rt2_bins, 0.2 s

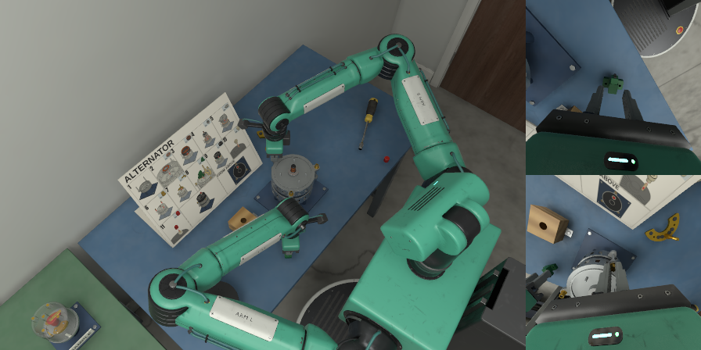R 555 -173 168, 0 0 -100, 57 -82 1, 9. L 378 10 59, 0 1 -100, -61 79 1, 36. Camera 146 429 1306, 30 -40 -87, -82 -58 -2

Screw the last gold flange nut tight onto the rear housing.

0 128 128 126 128 128 87 255 128 128 128 128 128 128 172
